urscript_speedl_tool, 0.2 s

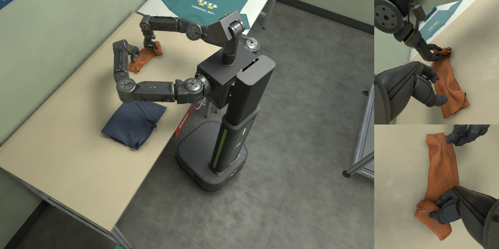R -139 1305 1338, 62 77 16, -74 64 -20, 3, tips 15 30 105, 19 47 106, 5 46 105, -10 42 103, -23 41 92. L -247 1261 1207, 0 100 0, -35 0 -94, 39, tips 13 -13 104, 17 -65 105, 4 -65 105, -11 -66 102, -23 -68 92. Base. Camera 2158, 4 86 52, 100 -5 0

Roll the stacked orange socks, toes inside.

speedl(in_tool([0.002, 0.015, -0.006, -0.08, -0.19, -0.26]), a=5) # right
rq_move(255) # right
set_thumb([0.000, 0.000, 0.000]) # right
set_index([0.000, 0.000, 0.000]) # right
set_middle([0.000, 0.000, 0.000]) # right
set_ring([0.000, 0.000, 0.000]) # right
set_little([0.000, 0.000, 0.000]) # right
speedl(in_tool([0.000, 0.000, 0.000, 0.00, 0.00, 0.00]), a=5) # left
rq_move(131) # left
set_thumb([0.000, 0.000, 0.000]) # left
set_index([0.000, 0.000, 0.000]) # left
set_middle([0.000, 0.000, 0.000]) # left
set_ring([0.000, 0.000, 0.000]) # left
set_little([0.000, 0.000, 0.000]) # left
set_base([0.000, 0.000, 0.00])
